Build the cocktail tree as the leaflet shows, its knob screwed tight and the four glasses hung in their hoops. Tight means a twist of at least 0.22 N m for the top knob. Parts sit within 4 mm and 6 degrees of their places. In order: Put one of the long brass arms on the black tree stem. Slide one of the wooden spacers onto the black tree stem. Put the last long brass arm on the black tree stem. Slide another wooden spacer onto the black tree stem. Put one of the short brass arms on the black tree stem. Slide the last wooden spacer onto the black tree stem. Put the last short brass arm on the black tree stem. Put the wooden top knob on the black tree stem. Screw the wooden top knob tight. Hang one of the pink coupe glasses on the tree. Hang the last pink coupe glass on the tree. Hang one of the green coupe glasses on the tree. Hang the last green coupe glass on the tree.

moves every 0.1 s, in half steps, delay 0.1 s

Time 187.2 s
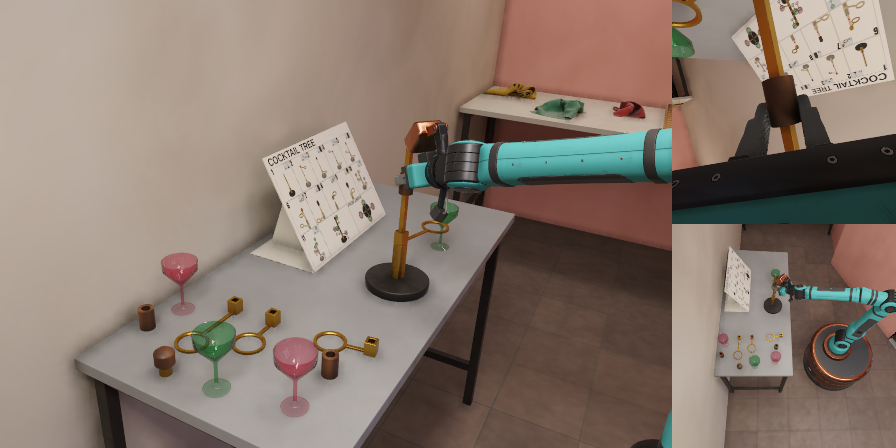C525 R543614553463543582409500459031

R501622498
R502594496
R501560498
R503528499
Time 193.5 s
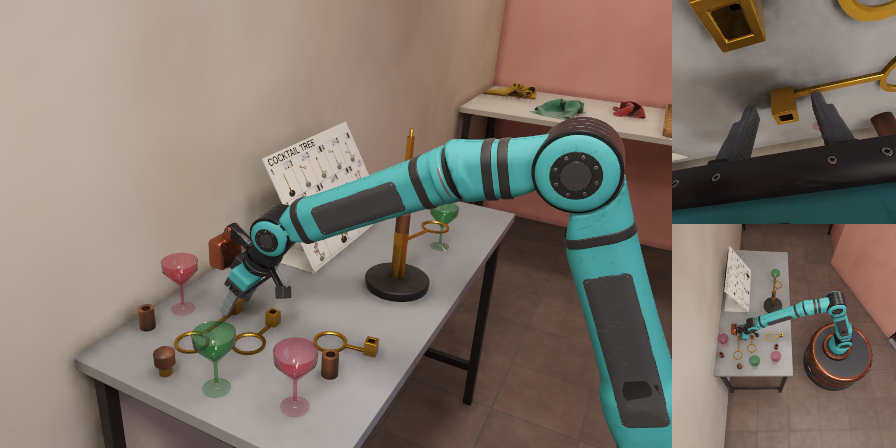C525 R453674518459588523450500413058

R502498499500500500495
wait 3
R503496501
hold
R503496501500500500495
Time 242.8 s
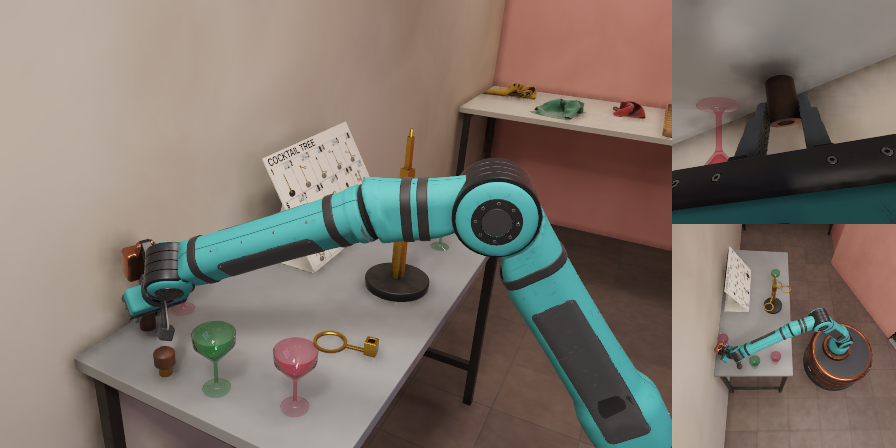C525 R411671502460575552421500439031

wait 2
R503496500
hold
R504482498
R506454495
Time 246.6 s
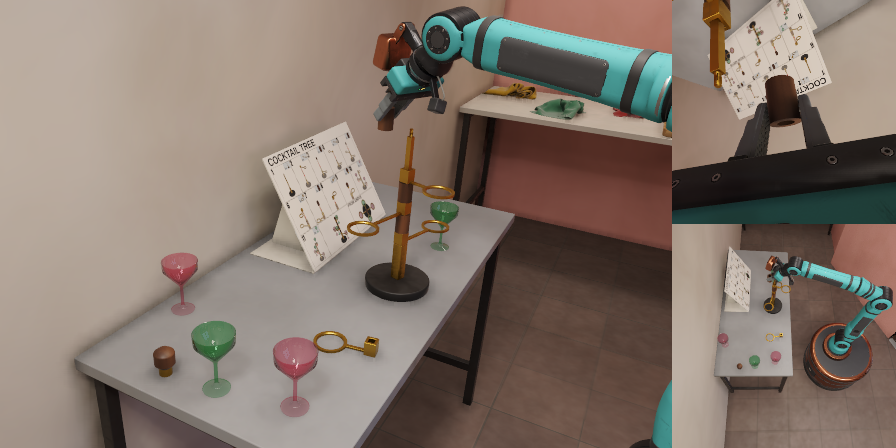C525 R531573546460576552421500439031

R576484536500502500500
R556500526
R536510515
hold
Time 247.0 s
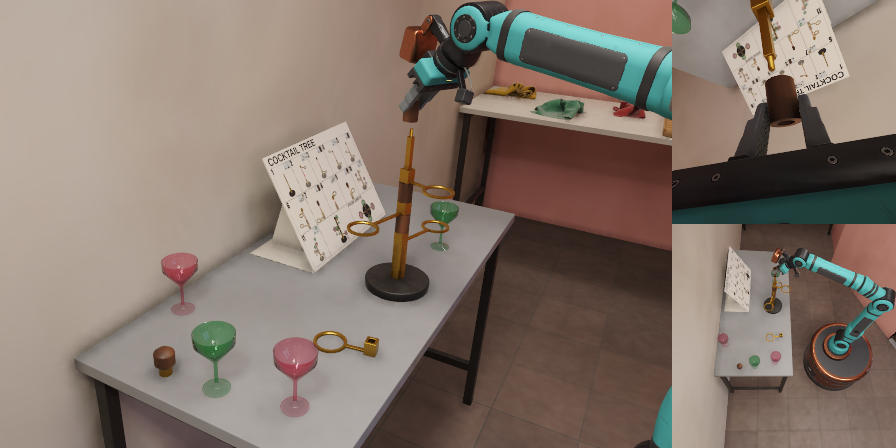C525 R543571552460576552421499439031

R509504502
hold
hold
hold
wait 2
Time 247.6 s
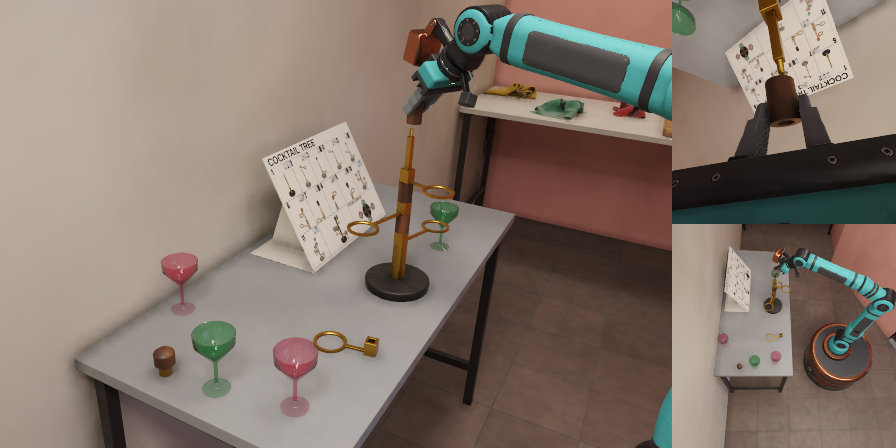C525 R544573552460576552420500439031

R500498497
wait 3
R499504494
R497510490
R497522490
R499530494
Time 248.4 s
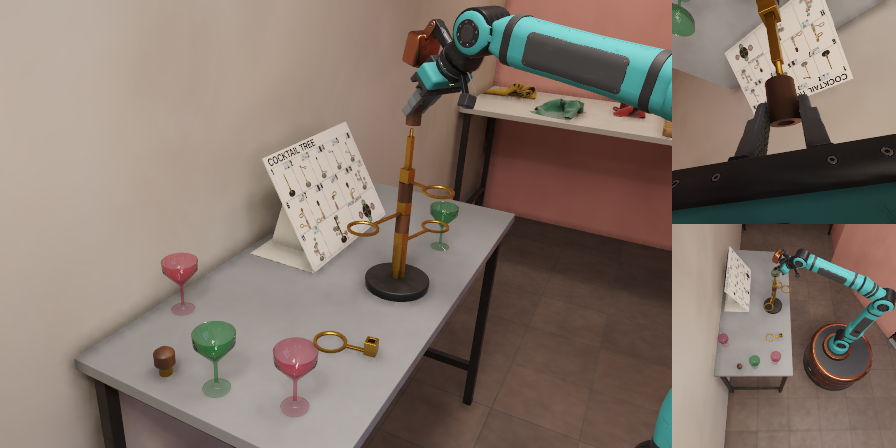C525 R544573552460576552420500439031

R501534498
R501534498
R501532498
R501534498
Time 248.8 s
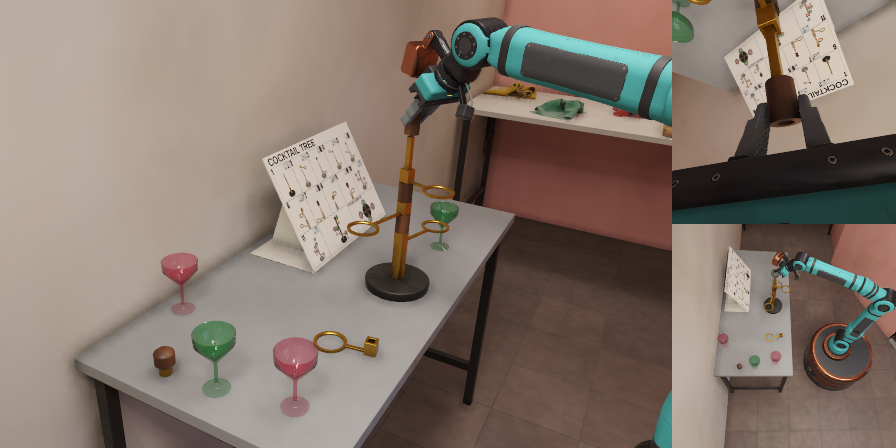C525 R544579551460576552420500439031

R501538498
R502548497
R502550497
R501554496
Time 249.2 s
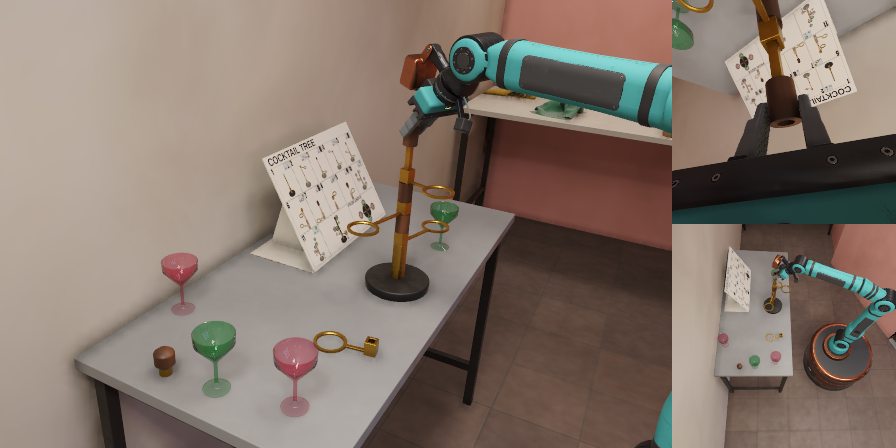C525 R543585552460575552420500439031

R501554496
R501552496
R501540496
R501528496
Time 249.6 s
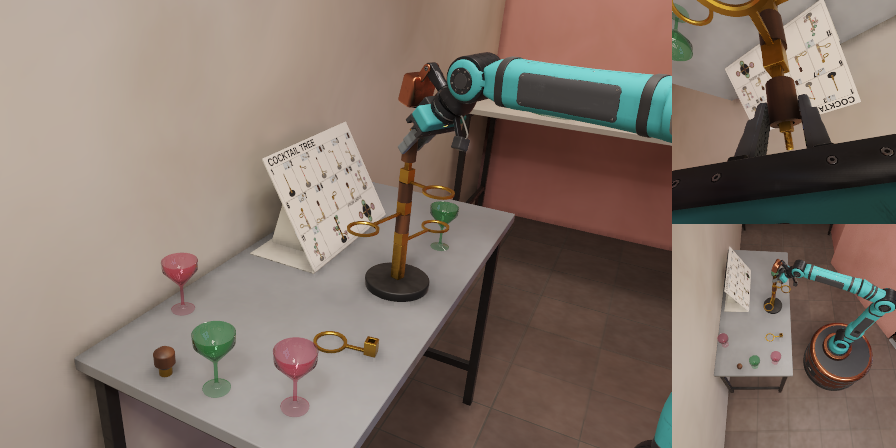C525 R544594552460576552420500439032

hold
R501506496
hold
hold
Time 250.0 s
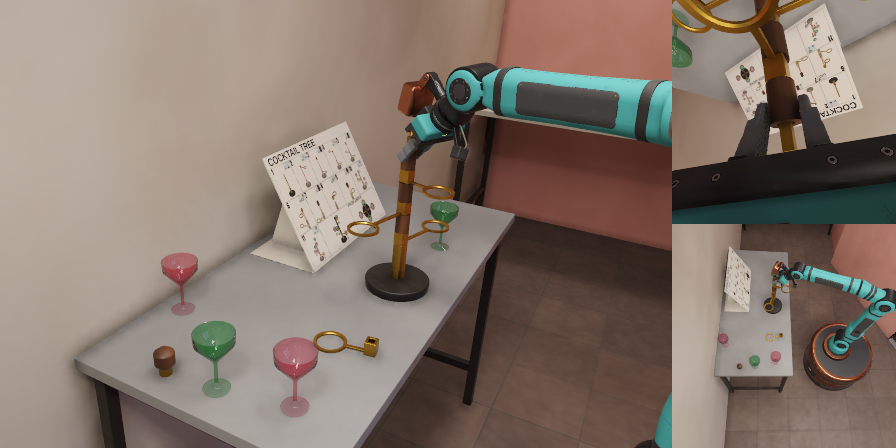C525 R544598552460575552420500439031

R501500496500500500527
hold
hold
hold
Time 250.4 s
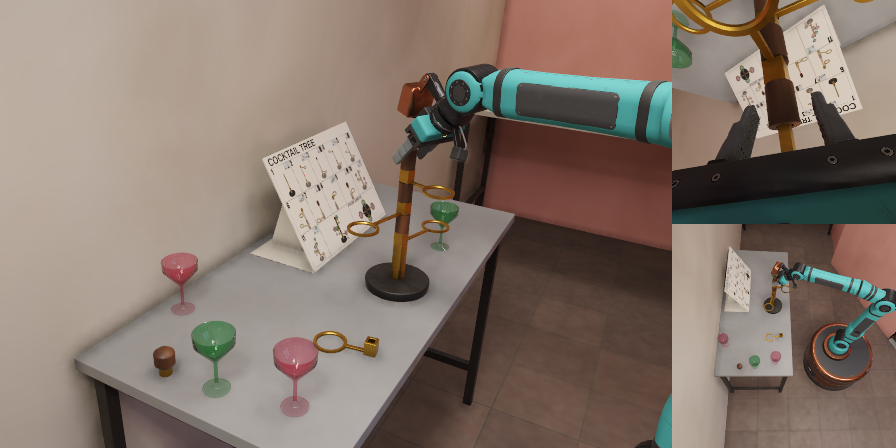C525 R543598551460575552420500439058

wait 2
R512472484500498500500
R523450467498498499500
R526442447497494498500
R520456432495490496500
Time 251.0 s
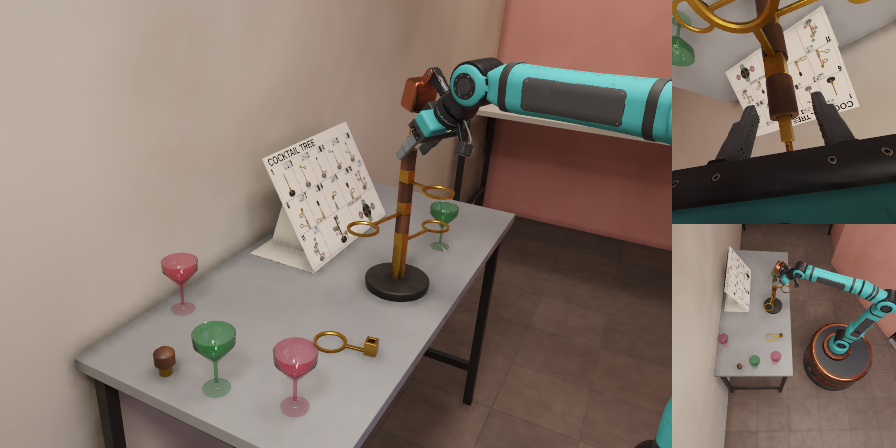C525 R545594548460576552421500439058

R504494417492484494500
R490530402489478491500
R478562393489474488500
R472582388489470488500
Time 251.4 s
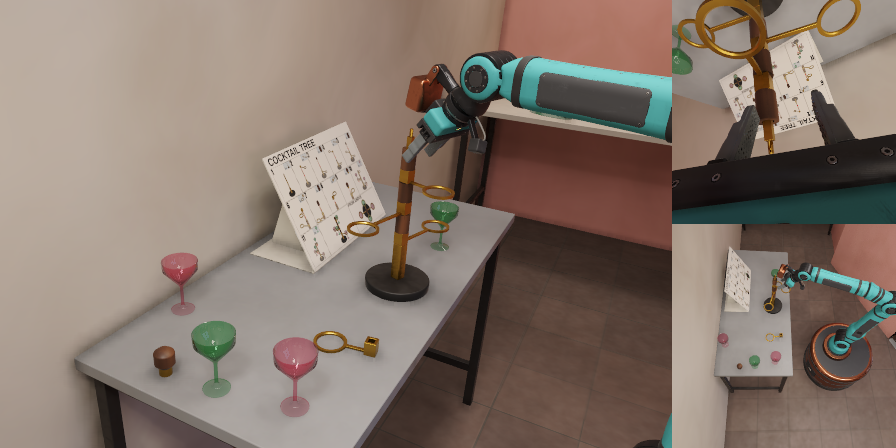C525 R546594535459579544427500432058

R470596390489470489500
R472604395489470488500
R474610400489472488500
R477612403491472489500
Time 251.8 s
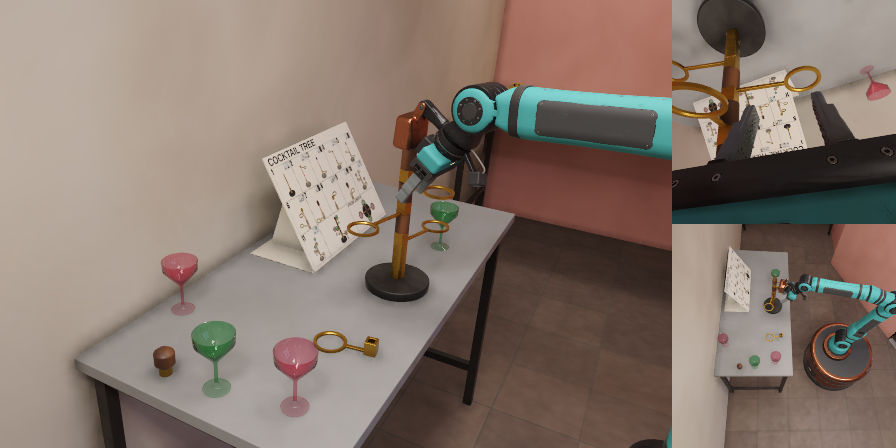C525 R541609518458584533439501421058

R478616407492474489500
R479618408490474490500
R479618410491476489500
R478616411492478491500
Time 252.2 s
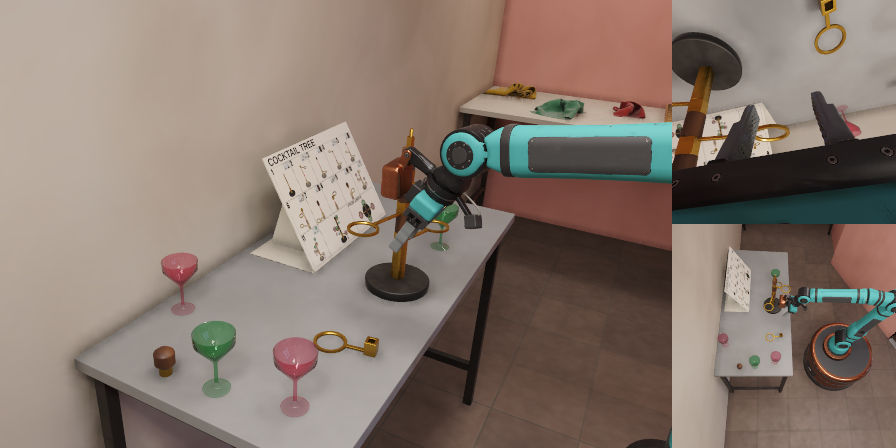C525 R537628503459588523451501413058

R478616412495480491500
R481612416496480491500
R480602428496484491500
R483590444494488492500
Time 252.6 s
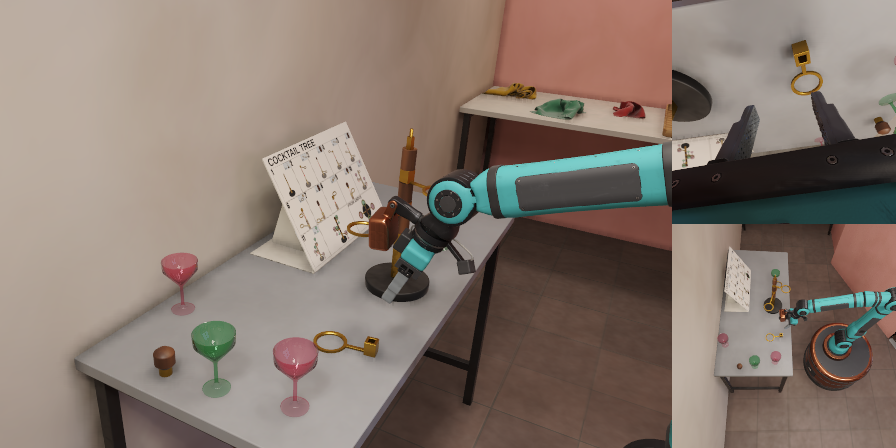C525 R533647489462591516462501408058

R482574466495492493500
R485558482
R491536493
R495518498
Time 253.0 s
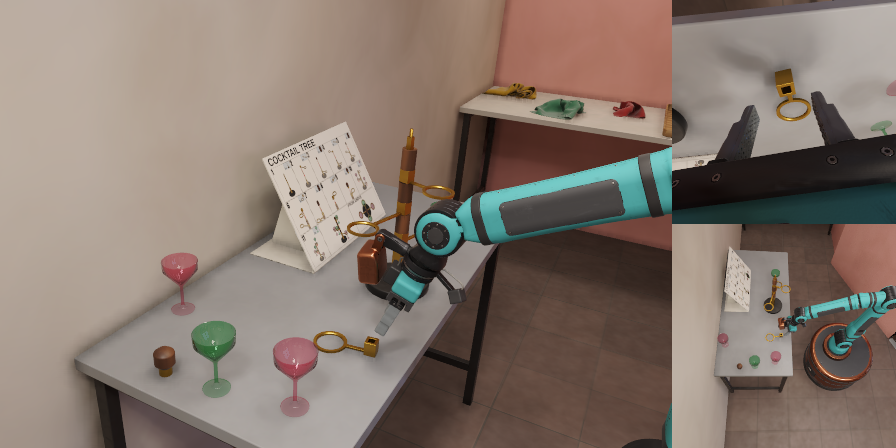C525 R530660483465593513466500406058

hold
hold
hold
R494518500
R484538504
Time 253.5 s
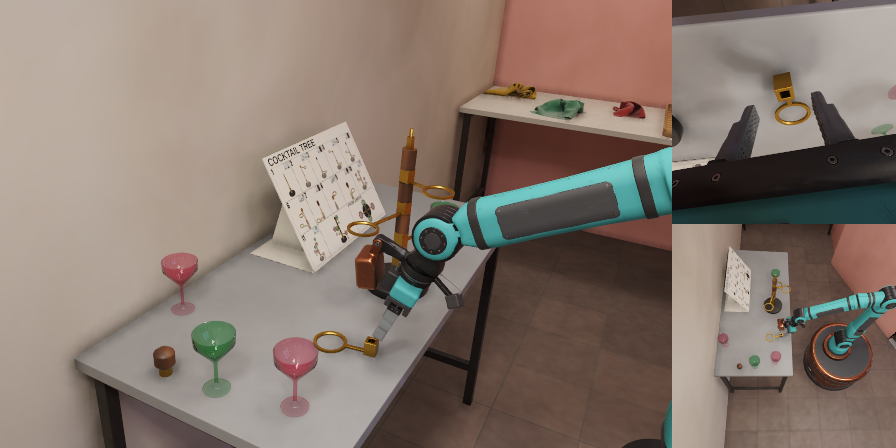C525 R530661483465593513466500406058

R479556506
R477560506
R481550507
R487538505
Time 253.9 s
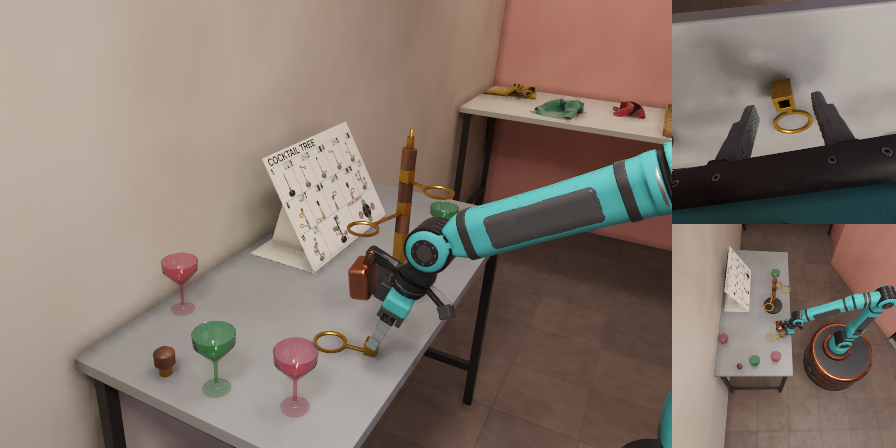C525 R526669484465593513466500406058

R492520503
hold
hold
hold
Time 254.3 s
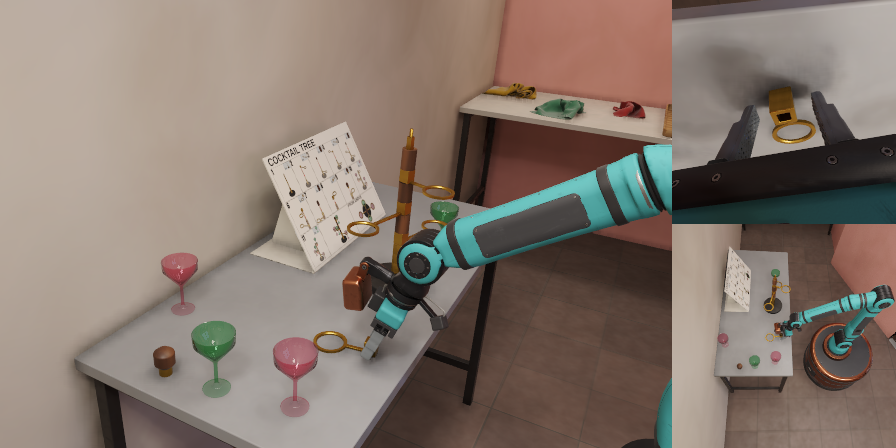C525 R525674485465593513466500406058

R502498499500502500495
hold
R502498499500500500495
hold
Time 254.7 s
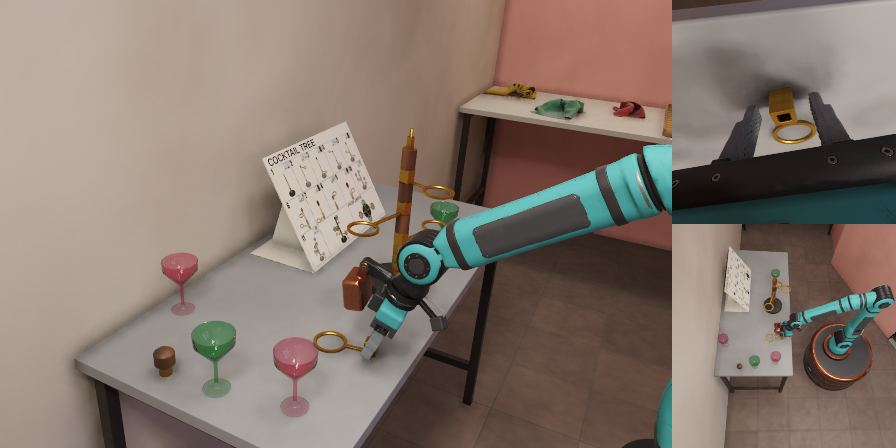C525 R525674485465593513465500406048

R500498500500500500495
hold
R502498499500500500495
hold
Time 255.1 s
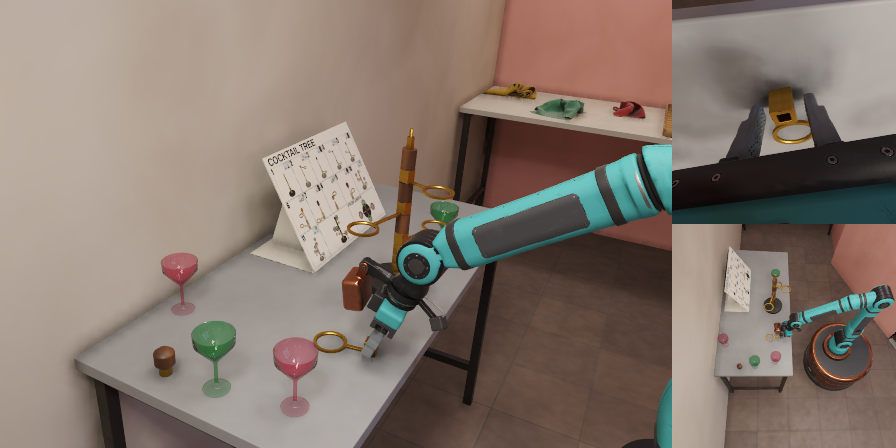C525 R524674485465593513465500406038

R502498499501500502495
hold
R502498499500500500495
hold
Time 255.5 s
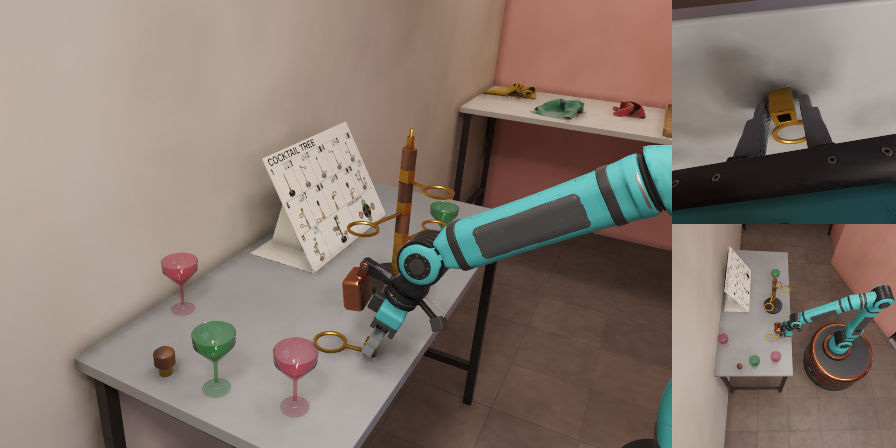C525 R524674485465593513465500406028

R502496499500500500495
hold
R502496499500500500495
hold
